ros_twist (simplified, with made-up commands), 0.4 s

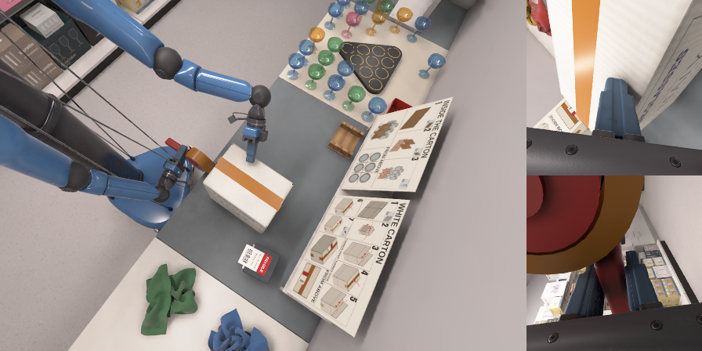R 337 15 53, 31 95 -1, 5 -3 -100, 26. L 634 -88 250, -8 -74 -66, 37 60 -71, 0. Base. Camera 634 -442 1105, 6 32 -94, 100 5 7

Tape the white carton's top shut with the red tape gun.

right_twist: {linear: {x: -0.001, y: 0.001, z: -0.033}, angular: {x: 0.00, y: 0.00, z: 0.00}}
right_gripper: {position: 0.000}
left_twist: {linear: {x: 0.000, y: 0.000, z: 0.000}, angular: {x: 0.00, y: 0.00, z: 0.00}}
left_gripper: {position: 0.000}
cmd_vel: {linear: {x: -0.001, y: 0.000}, angular: {z: 0.000}}
